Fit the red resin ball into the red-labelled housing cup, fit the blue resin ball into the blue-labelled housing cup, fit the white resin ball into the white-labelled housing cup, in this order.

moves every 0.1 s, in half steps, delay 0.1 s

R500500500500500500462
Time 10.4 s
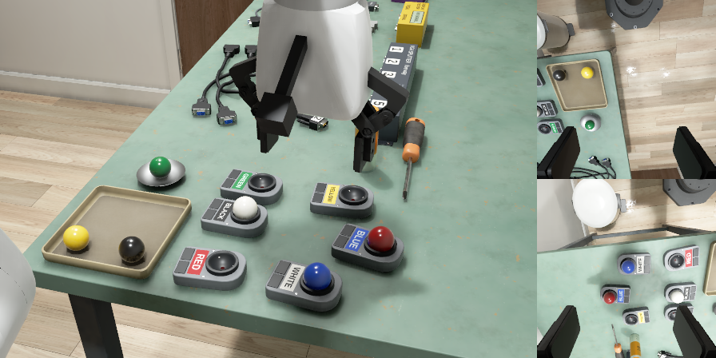C535 R509587383500600500408500540089e416519331 L406574424500600500409500540089e304518394

R503504504500490500500
R509512509500474500500
R517520515500464500500
R521526520500462500500
R523530525500460500500
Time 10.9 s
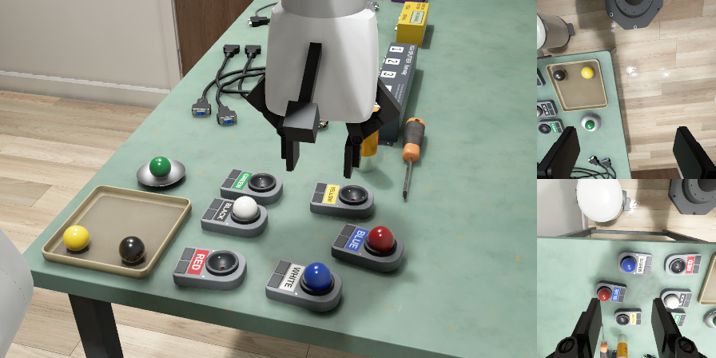C535 R512589386500600500403500523051e420518331 L406574424500600500409500540089e304518394

R523532525500460500500
R524530523501460498500
R524528523501460498500
R526530524500462500500
R526532524500462500500
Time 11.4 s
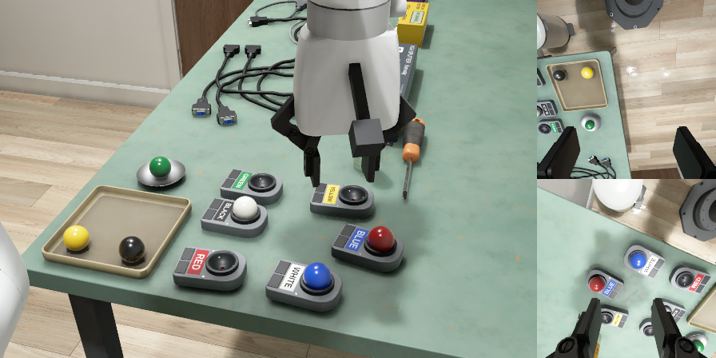C535 R518597392500600500401500487051e432516330 L406574424500600500409500540089e304518394

R523532525501460498500
R523530525501460498500
R523530525500460500500
R525532522500462500500
R522534523501462498500
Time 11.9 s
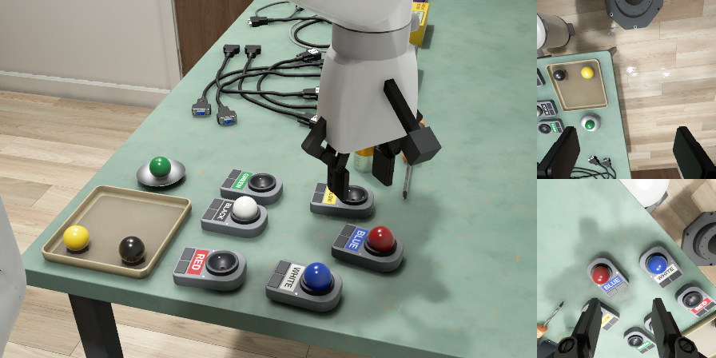C535 R524605398499600500412499453051e446516330 L406574424500600500409500540089e304518394

R523532525501460498500
R522534523500460500500
R522534518500462500500
R520534517501462498500
R518538518501460498500e546516499
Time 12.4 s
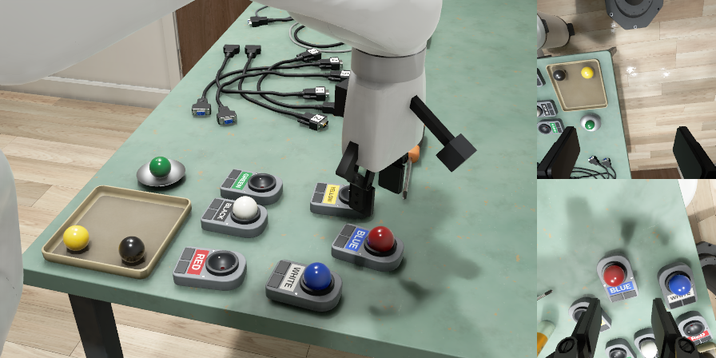C535 R529613403500600500431499428051e458519331 L406574424500600500409500540089e304518394

R513538514500460500500
R509532509500462500500
R504520506501472498500
R500510504501486498500
hold
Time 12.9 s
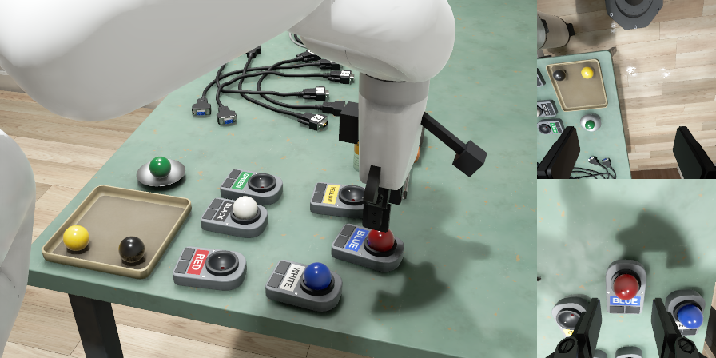C535 R532622407500600500459500409051e467523331 L406574424500600500409500540089e304518394

hold
hold
R503528499
R503554499
R499558497
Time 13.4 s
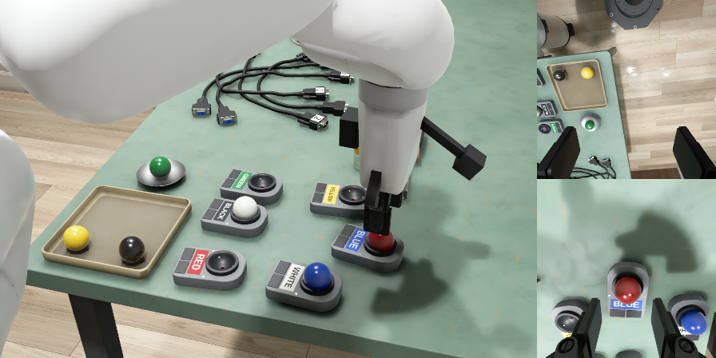C535 R533625407501600500460500408051e468523331 L406574424500600500409500540089e304518394

R501532498
R499514502
hold
hold
hold
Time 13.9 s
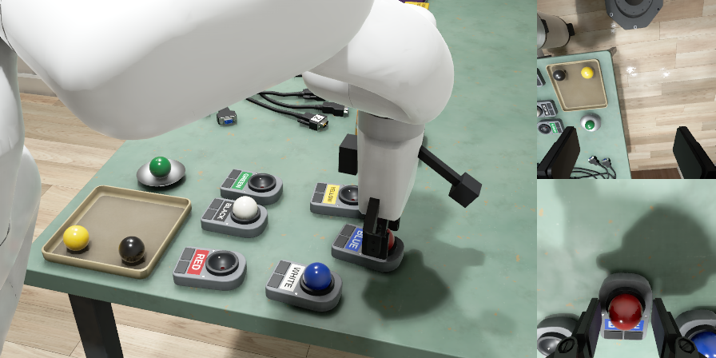C535 R533632406500600500460500408051e472525332 L406574424500600500409500540089e304518394

hold
R500500500500500500460
R500500500500500500460
R500500500500500500460
R500500500500500500462
hold
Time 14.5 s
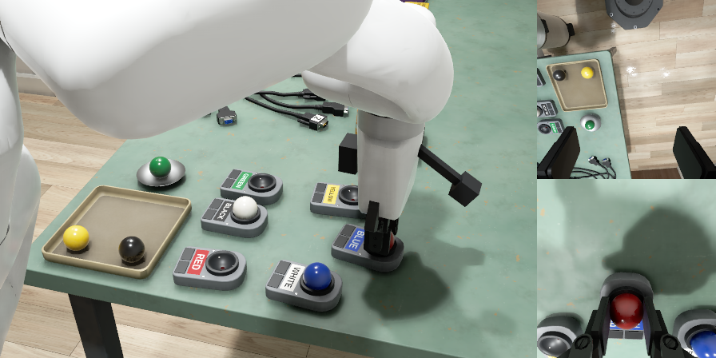C535 R533632406500600500460500408033e472525332 L406574424500600500409500540089e304518394

hold
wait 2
R500472500
R492446498
R465430498
R427444494
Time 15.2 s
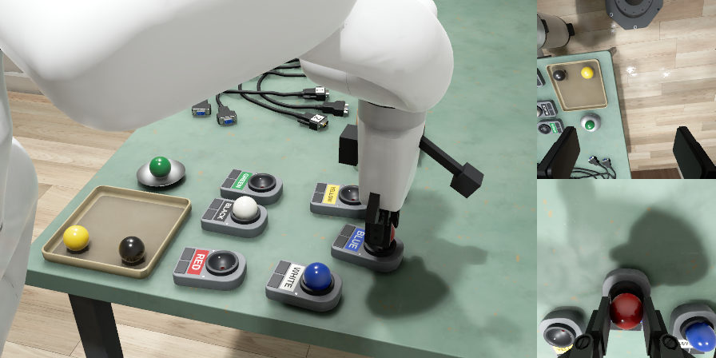C535 R533626406501600500460501409032e469523331 L406574424500600500409500540089e304518394

R399464491
R391484489
R387502485
R388500486
R383502487e375504499
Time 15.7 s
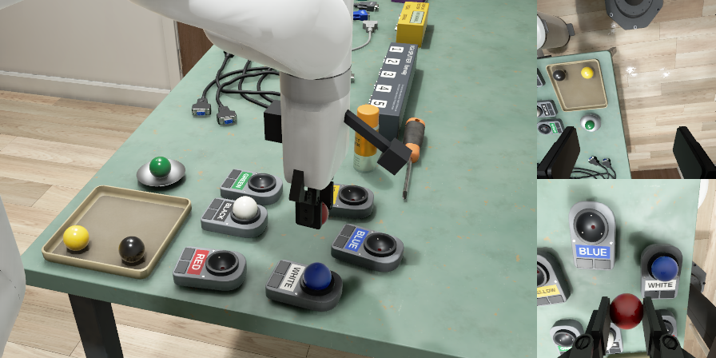C535 R509619404501600500460500409032e442516331 L406574424500600500409500540089e304518394

R387506487e384512490
R407516488e415514486
R428522492e447512484
R462516496e478506491
R485506499e493502496
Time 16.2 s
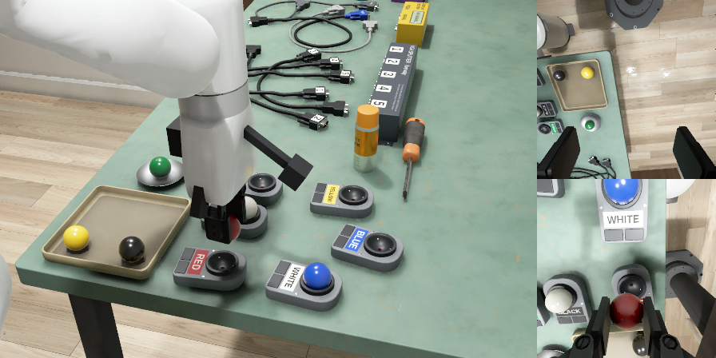C535 R484621401501600500460500408032e416519328 L406574424500600500409500540089e304518394

hold
R500500500
hold
R503514499
R505542498
R507554495
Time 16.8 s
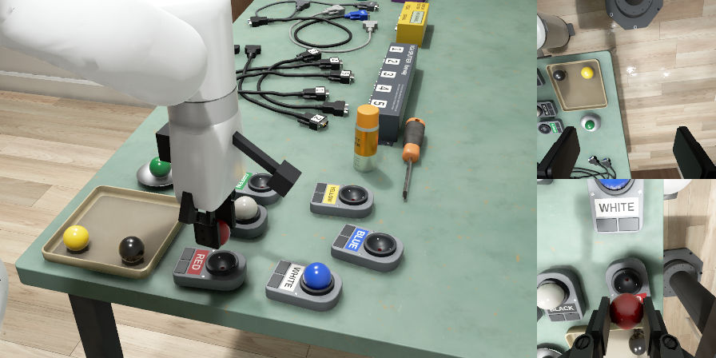C535 R481623400500600500460500408032e416519328 L406574424500600500409500540089e304518394

R505542498
R502522501
hold
hold
hold
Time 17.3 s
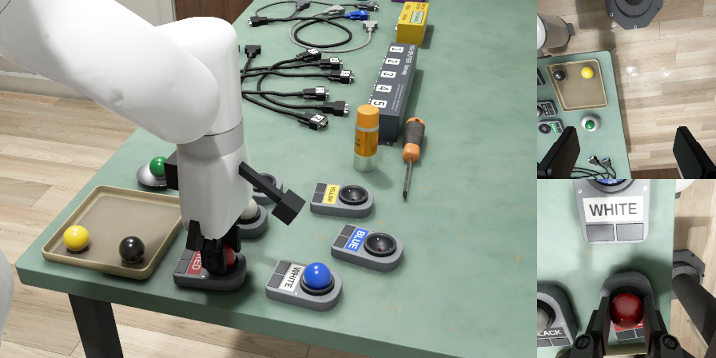C535 R482632400500600500460500408032e423517330 L406574424500600500409500540089e304518394

R500500500500500500519
hold
hold
hold
hold
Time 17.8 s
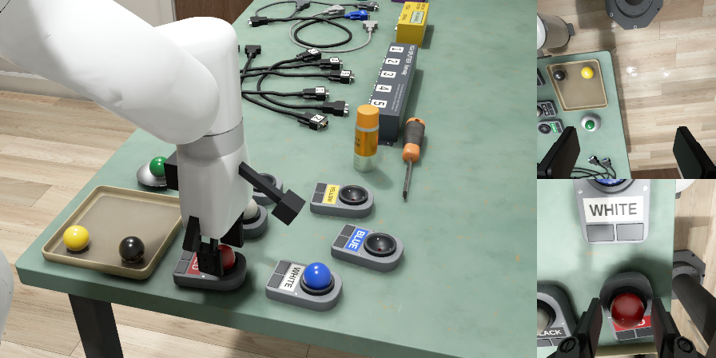C535 R482632400500600500460500408051e423517330 L406574424500600500409500540089e304518394

hold
R500478500
R504456497
R523438494
R544442484
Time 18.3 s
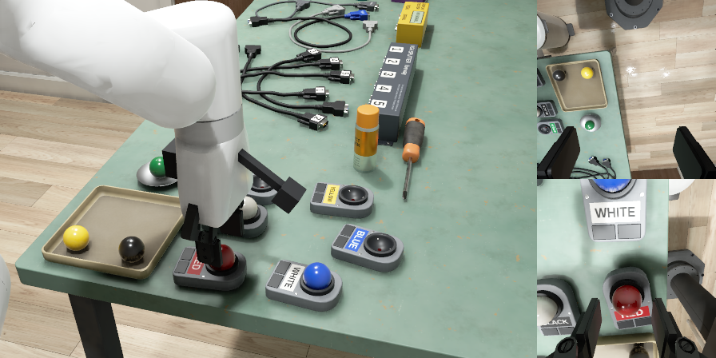C535 R482628400501600500460500408051e419518329 L406574424500600500409500540089e304518394

R570458477
R584480471499500502500
R591500468
R587506470
R571518476
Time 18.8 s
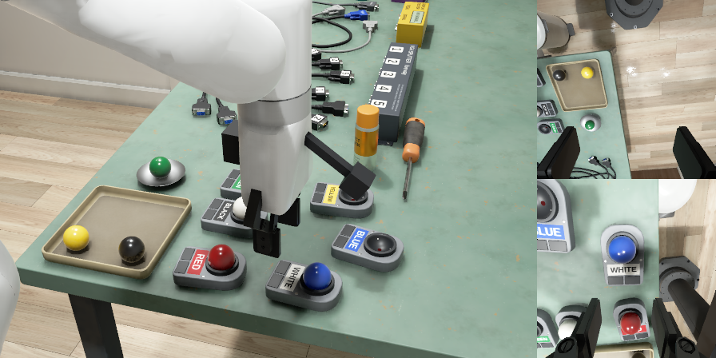C535 R502619393500600500460500408051e425517330 L406574424500600500409500540089e304518394

R552526482
R530520490
hold
hold
hold
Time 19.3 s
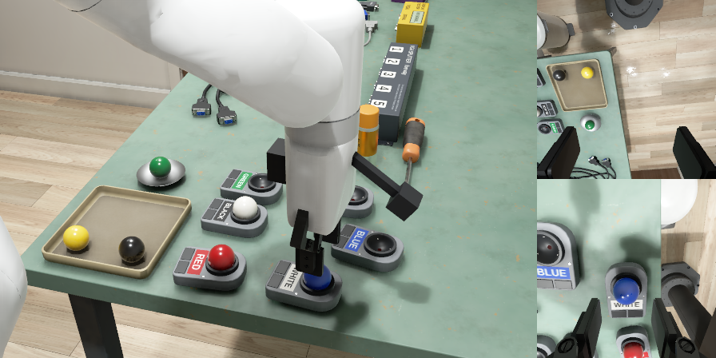C535 R512623390500600500460500408051e437516330 L406574424500600500409500540089e304518394

hold
hold
R499524502
R499546502
R498550499
R500528500
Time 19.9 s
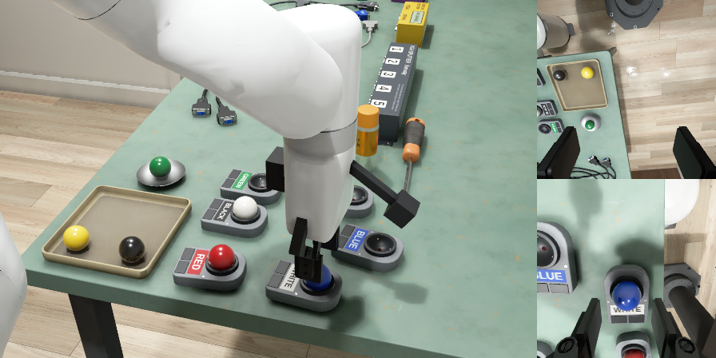C535 R511626390500600500460500408051e440516330 L406574424500600500409500540089e304518394

R497514501
hold
hold
hold
R502500501500500500460
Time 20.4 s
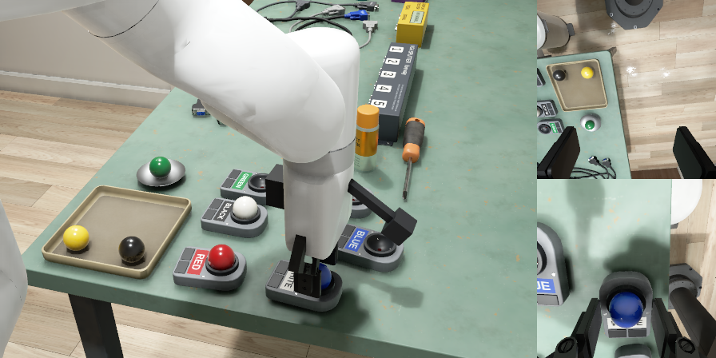C535 R511632390500600500460500408051e443516330 L406574424500600500409500540089e304518394

R502500501500500500460
R500500500500500500460
R500500500500500500461
hold
R500500500
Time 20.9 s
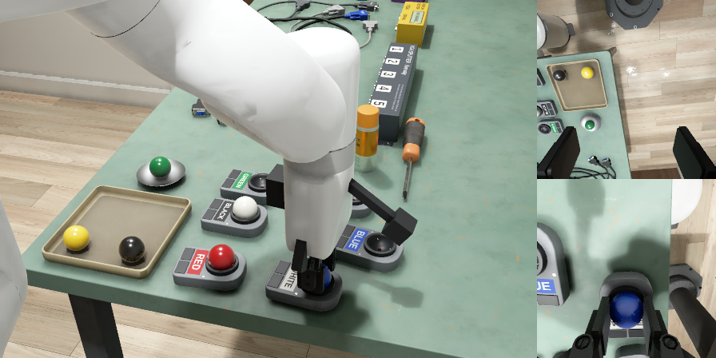C535 R511632390500600500460500408032e443516330 L406574424500600500409500540089e304518394

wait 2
R500478500
R504456502
R521436515
R537442528
R557460543
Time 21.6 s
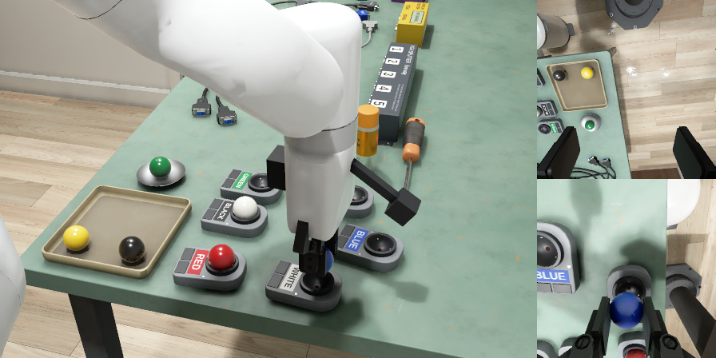C535 R512624391500600500460500408032e439516330 L406574424500600500409500540089e304518394

R565486549
R560512544e601520496
R545522534
R524518519
hold
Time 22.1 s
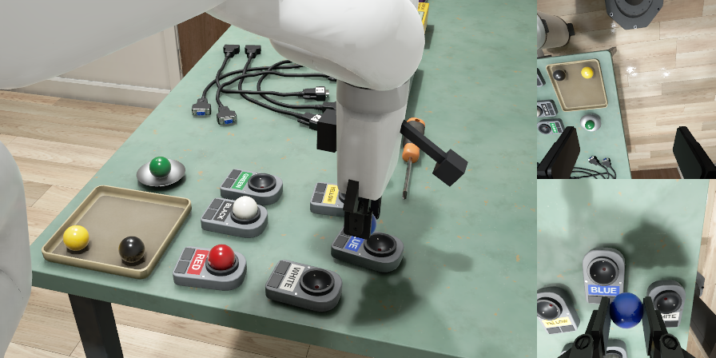C535 R526622402499600499460499408032e460520330 L406574424500600500409500540089e304518394

hold
hold
R515512510
R528526521
R527540518
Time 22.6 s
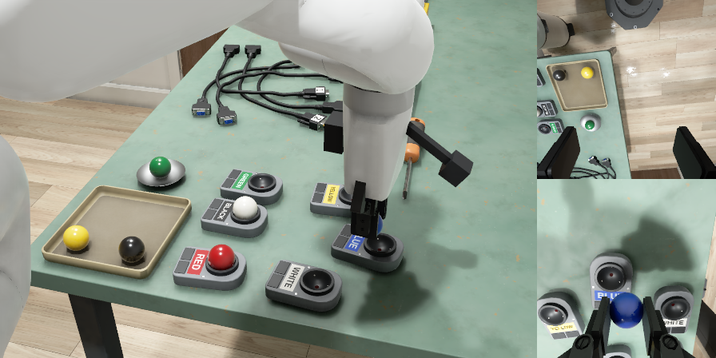C535 R529623404500600500460500408032e463521330 L406574424500600500409500540089e304518394

R514540512
R507530508
R502524501
R500510500
hold
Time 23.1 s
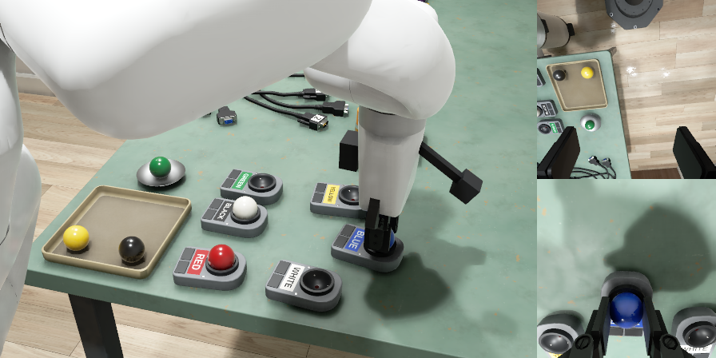C535 R533631406500600500460500408032e472525332 L406574424500600500409500540089e304518394

hold
hold
R500502500500500500519
hold
hold
hold
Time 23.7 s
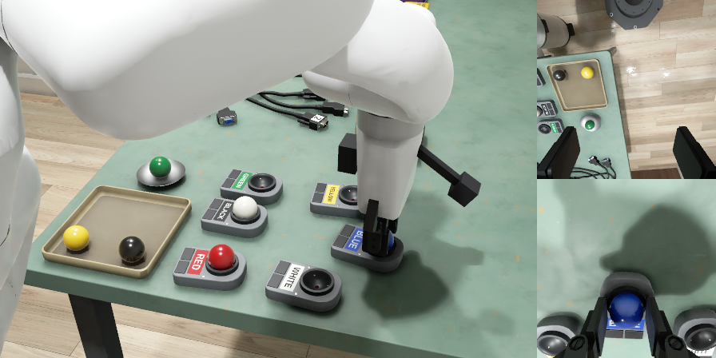C535 R532632407500600500460500408047e472525332 L406574424500600500409500540089e304518394

hold
hold
R500474500
R496448503
R475430514
R443442523
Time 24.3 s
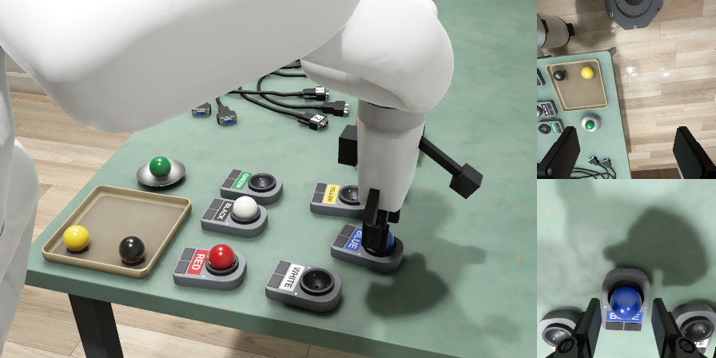C535 R533627407500600500460500408051e469524332 L406574424500600500409500540089e304518394

R417462534500500500500
R407484540
R400502541
R399500543
R399502543
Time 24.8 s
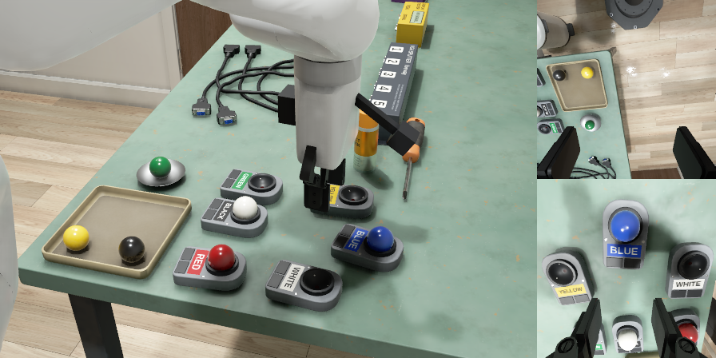C535 R513619415500600500460500408051e456519333 L406574424500600500409500540089e304518394

R405506541
R420516533e495500504
R440526525e509502505
R469522511
hold
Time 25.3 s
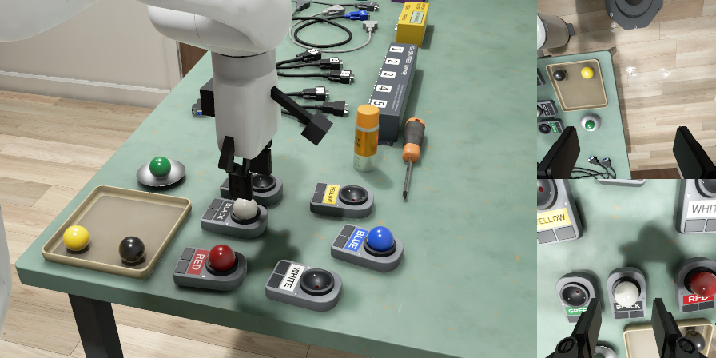C535 R491622424500600500460500409051e451518334 L406574424500600500409500540089e304518394

hold
hold
R500500500
R500514500
R501538503
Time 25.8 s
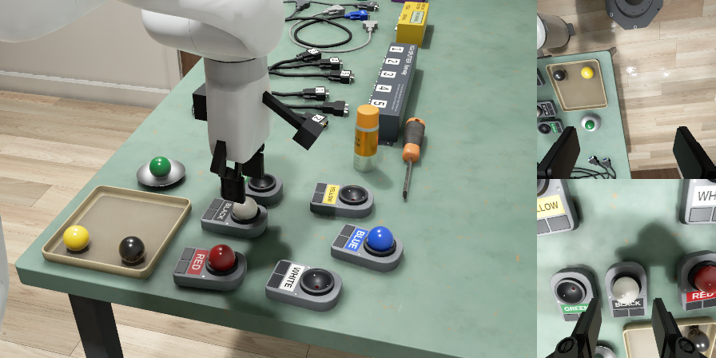C535 R489623425500600500460500408051e452518335 L406574424500600500409500540089e304518394

R500550500
R500540500
R497522501
hold
hold
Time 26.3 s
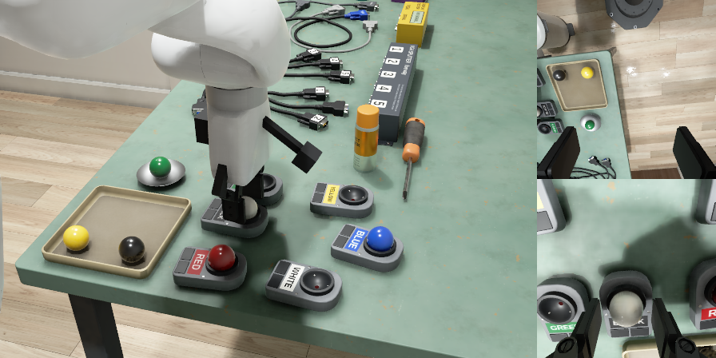C535 R488632425500600500460500408051e458520337 L406574424500600500409500540089e304518394

hold
hold
R500500500500500500460
R500500500500500500460
R500500500500500500460
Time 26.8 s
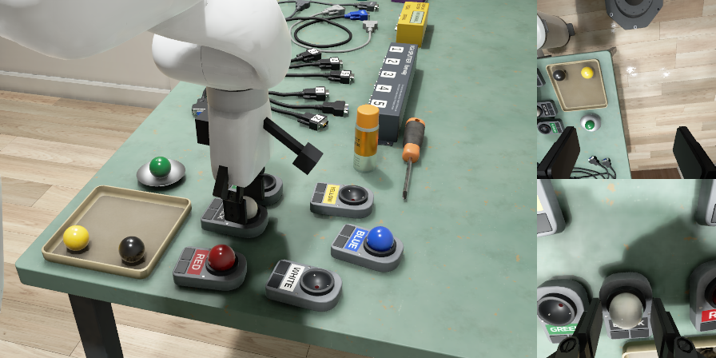C535 R489632425500600500460500408043e458520337 L406574424500600500409500540089e304518394

R500500500500500500464
hold
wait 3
R502476501
R505452496
R518434478
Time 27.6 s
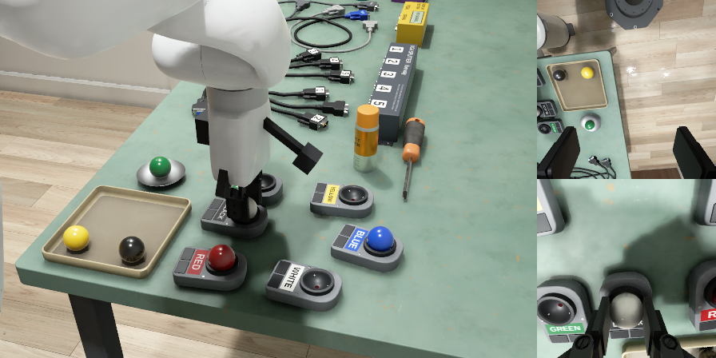C535 R489631425500600500460500408032e457520337 L406574424500600500409500540089e304518394

R531442448
R545460426
R550484415
R555502409
R556506412
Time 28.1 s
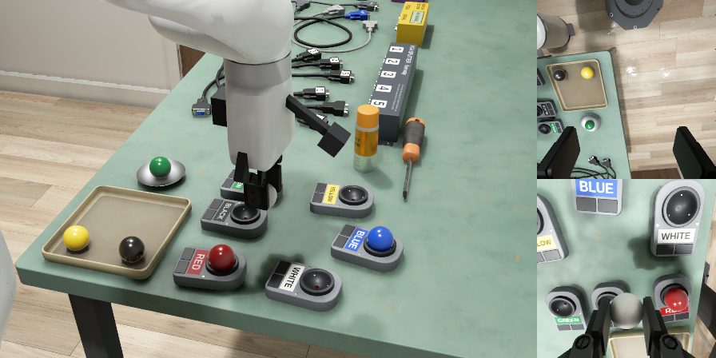C535 R497619412500600500460500408032e440516332 L406574424500600500409500540089e304518394

R544514428
R534522443
R518516469
R505506489
hold
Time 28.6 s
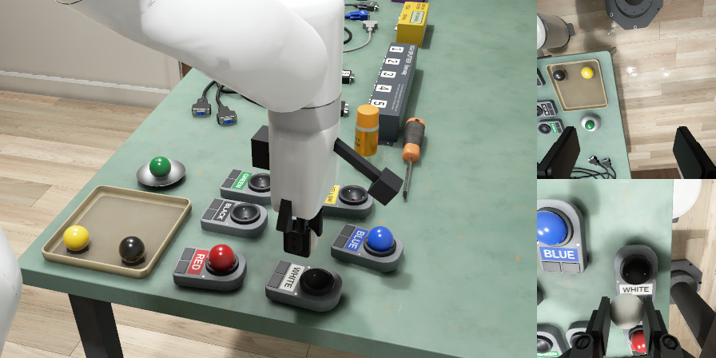C535 R507622395500600500460500408032e436516330 L406574424500600500409500540089e304518394

hold
hold
R512514486
R521528472
R520540470
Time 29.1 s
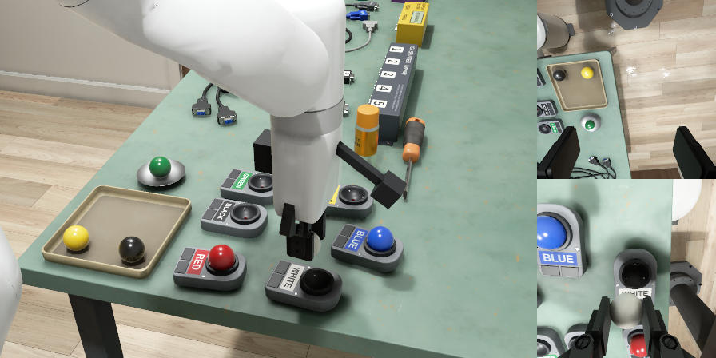C535 R508623394501600500460500408032e437516330 L406574424500600500409500540089e304518394

R510536485
R505530496
R502524496
R500512500
hold
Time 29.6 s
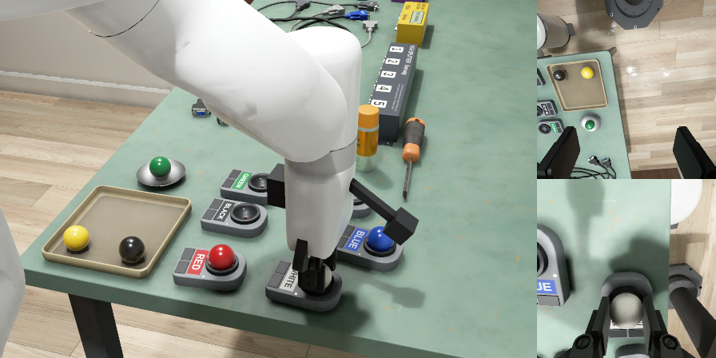C535 R511632390500600500460500408032e443516330 L406574424500600500409500540089e304518394

hold
R500502500500500500519
hold
hold
hold
